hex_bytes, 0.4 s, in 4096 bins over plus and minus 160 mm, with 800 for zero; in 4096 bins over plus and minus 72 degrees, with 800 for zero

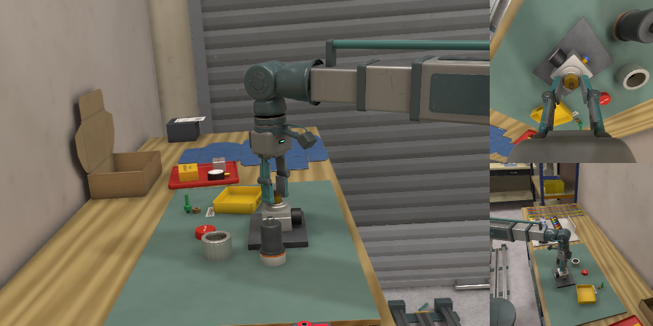R 34 348 1033, 0 100 0, -69 0 -73, 33. Camera 447, -2 26 96, 100 8 0

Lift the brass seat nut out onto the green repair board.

800800800800800805E0E
